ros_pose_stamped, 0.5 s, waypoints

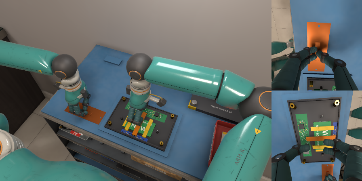R 415 -2 66, -1 0 -100, -100 1 1, 31, tips 0 -25 130, 12 23 131, -12 23 131. L 370 217 30, 1 0 -100, 100 0 1, 0, tips 0 7 145, 12 -7 147, -12 -7 147. Base. Camera 64 -163 700, 55 27 -79, 41 -91 -4
right_pose: {position: {x: 0.4148, y: -0.0019, z: 0.0664}, orientation: {x: 0.703, y: -0.711, z: -0.004, w: 0.002}}
right_gripper: {position: 0.0308}
right_thumb: {thumb_x: 0.0000, thumb_y: -0.0246, thumb_z: 0.1295}
right_index: {index_x: 0.0115, index_y: 0.0232, index_z: 0.1312}
right_middle: {middle_x: -0.0115, middle_y: 0.0232, middle_z: 0.1311}
left_pose: {position: {x: 0.3700, y: 0.2166, z: 0.0295}, orientation: {x: 0.708, y: 0.707, z: 0.002, w: 0.004}}
left_gripper: {position: 0.0000}
left_thumb: {thumb_x: 0.0000, thumb_y: 0.0072, thumb_z: 0.1452}
left_index: {index_x: 0.0115, index_y: -0.0069, index_z: 0.1469}
left_middle: {middle_x: -0.0115, middle_y: -0.0070, middle_z: 0.1465}
base: {forward: 0.0000, left: 0.0000, turn_left: 0.000}

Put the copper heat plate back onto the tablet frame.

right_pose: {position: {x: 0.4151, y: -0.0020, z: 0.0663}, orientation: {x: 0.705, y: -0.709, z: -0.004, w: 0.003}}
right_gripper: {position: 0.0758}
right_thumb: {thumb_x: 0.0000, thumb_y: -0.0549, thumb_z: 0.1471}
right_index: {index_x: 0.0115, index_y: 0.0545, index_z: 0.1475}
right_middle: {middle_x: -0.0115, middle_y: 0.0545, middle_z: 0.1474}
left_pose: {position: {x: 0.3703, y: 0.2167, z: 0.0286}, orientation: {x: 0.708, y: 0.707, z: 0.002, w: 0.004}}
left_thumb: {thumb_x: 0.0000, thumb_y: -0.0036, thumb_z: 0.1400}
left_index: {index_x: 0.0115, index_y: 0.0029, index_z: 0.1427}
left_middle: {middle_x: -0.0115, middle_y: 0.0009, middle_z: 0.1432}
base: {forward: 0.0001, left: 0.0001, turn_left: 0.000}
